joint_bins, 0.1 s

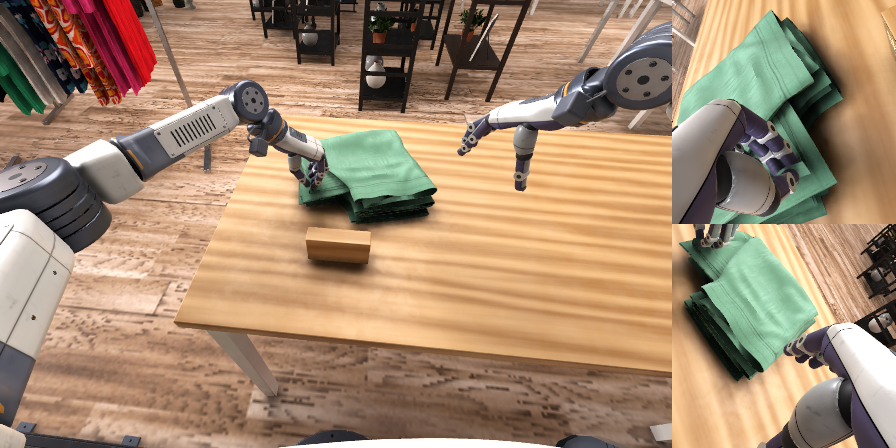R joints 97 75 -85 113 90 -63 10, 516 -302 214, 0 0 -100, 87 50 0, 96, tips 15 -12 123, 21 104 125, 4 106 125, -13 107 121, -28 104 103. L joints 80 20 -83 61 107 -62 -48, 646 21 76, 0 0 -100, -13 99 0, 0, tips 16 -44 122, 21 -58 125, 4 -59 124, -12 -54 122, -28 -56 110. Torso joints 634. Base. Head -4 50. Camera 127 -6 541, 64 -4 -77, -7 -100 0

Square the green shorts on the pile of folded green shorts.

128 128 128 128 128 128 128 254 128 128 128 128 128 128 128 128 128 128 128 128 128 128 128 128 129 128 130 128 128 129 0 128 128 128 128 128 128 128 128 128 128 128 128 128 128 128 128 128 128 128 128 128
